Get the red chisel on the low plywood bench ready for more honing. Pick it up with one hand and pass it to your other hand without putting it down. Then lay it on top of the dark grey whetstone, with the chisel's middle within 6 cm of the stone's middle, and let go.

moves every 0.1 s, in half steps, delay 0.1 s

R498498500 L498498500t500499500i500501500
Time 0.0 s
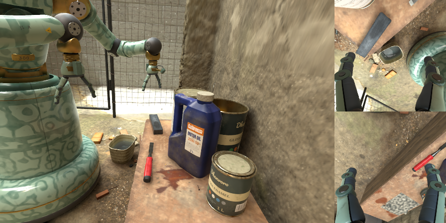C520 R442541368500600500569500573083t500451596i500549597e399503323 L488549443500600500431500427083t500550596i500451597e438511482

L498506486500506498500t500490500i500512500
L500520465503514496500t500488500
L500534441503520496500t500489500i500511500
L499542421503526496500t500492499i500510499
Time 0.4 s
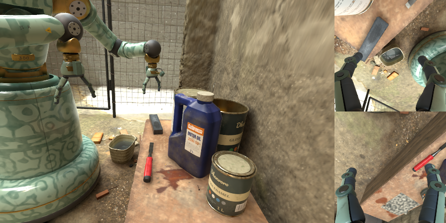C520 R442541368500600500569500573083t500451596i500549597e399503323 L488554436502600501425502434065t500538597i500462597e442512479

L499544411503528494500t500494500i500510500
L499544409503528494500t500495500i500504500
L497544408503528494500t500495500i500504500
L497544406503528494500t500499500i500510499
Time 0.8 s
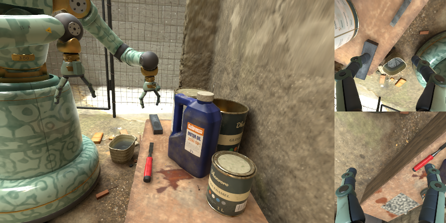C520 R442541368500600500569500573083t500451596i500549597e399503323 L489564416506600503413507451051t500532597i500470597e451518467

L497544406503528496500t500483498i500532490
L497546408503530496500t500499500i500501500
L498550413503530494500t500498500i500500501
L500552415503532492500t500506500i500484503
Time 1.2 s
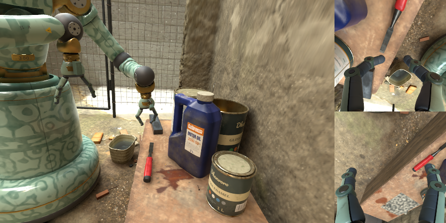C520 R442541368500600500569500573083t500451596i500549597e399503323 L489575396510599504405511472033t500526596i500482596e454526450

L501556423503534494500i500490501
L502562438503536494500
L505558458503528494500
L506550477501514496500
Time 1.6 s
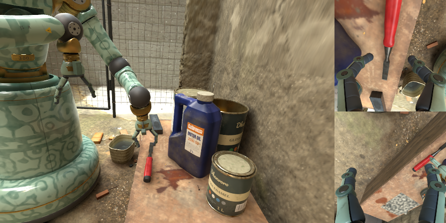C520 R442541368500600500569500573083t500451596i500549597e399503323 L490588382515599503401515497045t500528596i500473597e454529435

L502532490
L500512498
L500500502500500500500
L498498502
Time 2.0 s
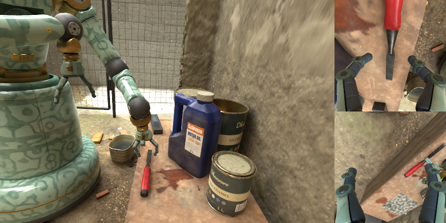C520 R442541368500600500569500573083t500451596i500549597e399503323 L490592381516599503401516498045t500528596i500472597e454530432

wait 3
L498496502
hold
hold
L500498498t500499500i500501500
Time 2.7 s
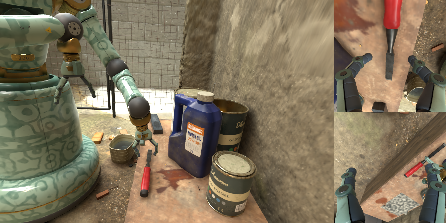C520 R442541368500600500569500573083t500451596i500549597e399503323 L490592381516599503401516498045t500528596i500472597e454530432

L501500484t500495500i500505500
L499506467
L501514458t500495500i500505500
L503520456t500495500i500505500
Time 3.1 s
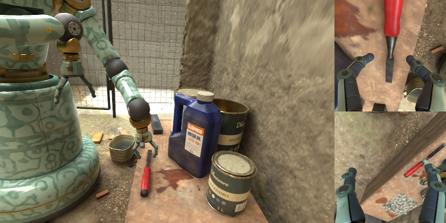C520 R442541368500600500569500573083t500451596i500549597e399503323 L490594376516599503401516498037t500524596i500476597e454530425

L504522464t500495500i500505500
L502524474t500495500i500505500
L502518486t500495500i500505500
L501510494t500496500i500505500
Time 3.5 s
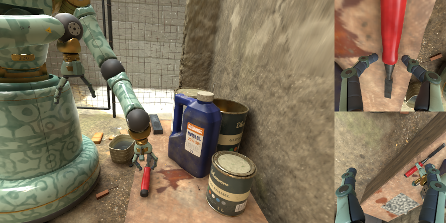C520 R442541368500600500569500573083t500451596i500549597e399503323 L491599369516599503401516498026t500518596i500481597e453528414

L498504500t500496500i500505500
Lt500496500i500505500
Lt500496500i500505500
Lt500493498i500512496
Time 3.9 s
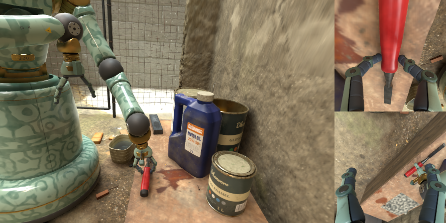C520 R442541368500600500569500573083t500451596i500549597e399503323 L491600368516599503401516498018t500514596i500485597e453528413

Lt500478487i500532478
Lt500468474i500540456
R500500500t500504500i500494500 L498498498t500466468i500540449
R502506500499496496500t500512500i500488500 L492496485i500540450
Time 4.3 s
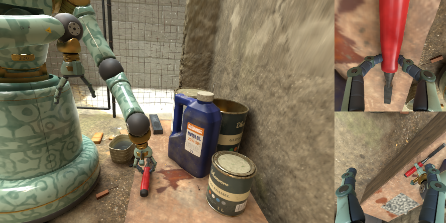C520 R442541368500600500569500573083t500451596i500549597e399503323 L491601368516599503401516498014t500512596i500488596e453528413

R504514499495492491500 L489496470500504500500t500468470
R509522495494488489500t500510499i500490499 L489496466500516500500t500469473i500541449
R511528496494484487500t500507500i500489500 L491496468500528500500t500471476i500542448
R511530496494484485500t500506500i500495500 L492496472500534500500
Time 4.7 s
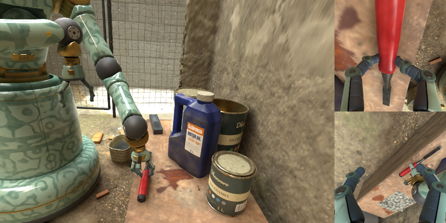C520 R444545367506600497563498577061t500464596i500535597e398504323 L490601362516599502401516507013t500509593i500485596e452526406

R511532494492484485500t500505500i500495500 L496496475500536500500
R513534494492484487500t500505500i500496500 L497496479500538500500
R513532496492484487500t500500501i500490499 L497496481500538500500
R513532496494484485500t500516498i500469491 L497496483500536500500
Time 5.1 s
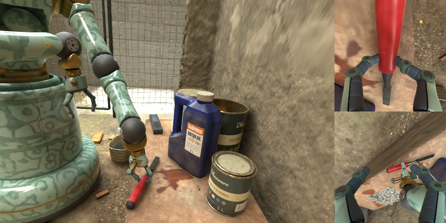C520 R447553366518598493553497585048t500470597i500529597e397506323 L489601356515599498407515534013t500509593i500485596e452523400

R513534494494484485500t500501500i500501500 L497494483498536500500t500472478i500542447
R513534494492486485500t500500499i500507501 L498494488498536500500
R513534496492486485500t500494500i500516503 L498496489500536500500
R513532494492484487500 L497494493500538498500e496474463
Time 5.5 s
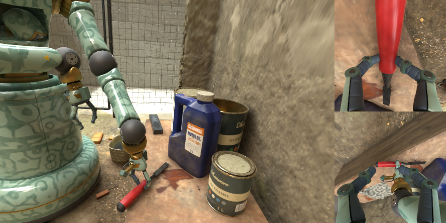C520 R450560365530595491542496591039t500473596i500523597e395509324 L489601353514599493420516558013t500509593i500485596e451519393

R511532494494484487500 L496494497500538498500e499484480
R511532496494484485500 L498494502500536500500
R513532496492484485500 L498494502500536500500
R513530496492484485500 L499494504500538500500
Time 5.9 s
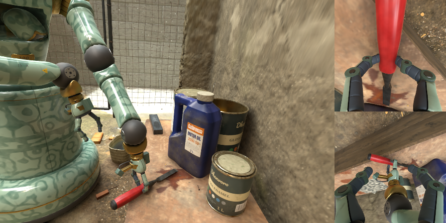C520 R453568363541591491530496595045t500472596i500528597e393512325 L489601351512599489439516578013t500509593i500485596e452517392

R511528496492484487500 L499496508500538500500e506498503
R511526494494484487500 L500496512500536500500e510504514
R511526496494484485500 L498494514500536500500e514518537
R511526496492484485500 L495496519502538500500e516524549
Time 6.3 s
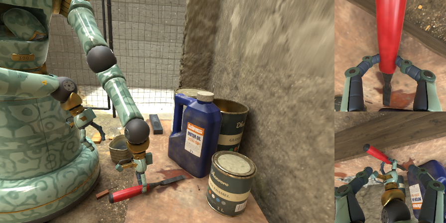C520 R456573362550586491519499598045t500472596i500528597e392513325 L490601352509599486460516590013t500509593i500485596e453518394

R511524498492484487500 L494496521500538500500e514520547
R511522498494486487500 L494496525500536500500
R511520498494486487500 L495494530500534500500
R511518498496490489500 L496494526500528500500
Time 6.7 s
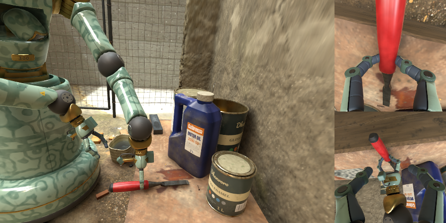C520 R459580362561579494506503600045t500472596i500528597e391517328 L489601357504599485490516598013t500509593i500485596e457523408

R511514498497494493500 L495496517500520500500
R506508499 L496496510
L497496504500502500500i500541446
hold
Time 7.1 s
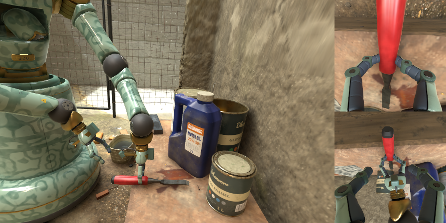C520 R461582361564576495502505600045t500472596i500528597e391518329 L488601360502599484503516599013t500509593i500485596e458524411

hold
hold
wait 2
R498496500
hold
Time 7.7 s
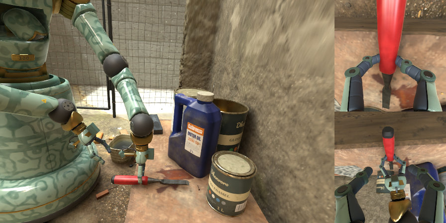C520 R461582361564576495502504600045t500472596i500528597e391518329 L489601360502599484503516599013t500510593i500486596e458524411

hold
hold
Lt500483491i500535474
Lt500499500i500511496
Lt500502500i500498500
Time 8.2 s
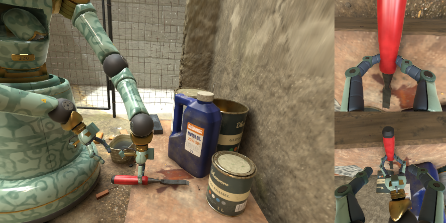C520 R461582361564576495502504600045t500472596i500528597e391518329 L489601360502599484503516599015t500512595i500486596e458524411

Lt500502499i500495500
Lt500509500i500487500
Lt500513501i500486500
Li500491501
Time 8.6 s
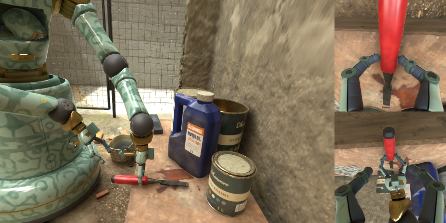C520 R461582361564576495502504600045t500472596i500528597e391518329 L489601360502599484503516599033t500520595i500477596e458524411

L500498502t500506501
hold
Lt500501501i500501500
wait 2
R502500500 L498490502
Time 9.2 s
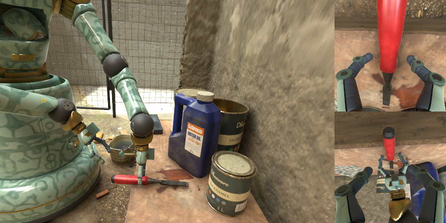C520 R461582361564576495502504600045t500472596i500528597e391518329 L489601360502599484503516599043t500527596i500473597e458524411

R504506501 L497476504
R508510499 L498454502
R511514498500500498500 L499430492498496502500
R512516500 L501426484495490505500
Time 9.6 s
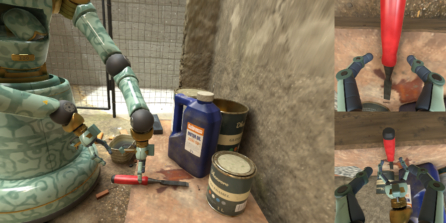C520 R463584361565576495502504600045t500472596i500528597e392519331 L489594360502599484502516599043t500527597i500473597e461523418

R512516498 L502436476490482511500
R512516498 L503444468487476516500
R512516498500500498500 L506450464487474516500
R514516498 L504454462487474516500
